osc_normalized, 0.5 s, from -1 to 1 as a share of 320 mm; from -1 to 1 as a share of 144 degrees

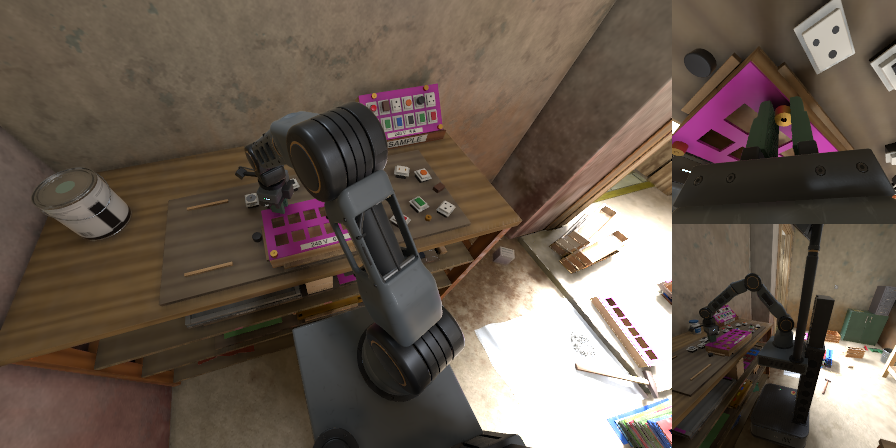R 520 159 80, 0 0 -100, 87 -49 1, 17. Base. Camera 8 145 677, 55 -17 -82, -30 -96 0

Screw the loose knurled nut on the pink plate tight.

[-0.001, 0.001, 0.001, -0.002, 0.003, -0.421, 1.00, 0.000, 0.000, 0.000]
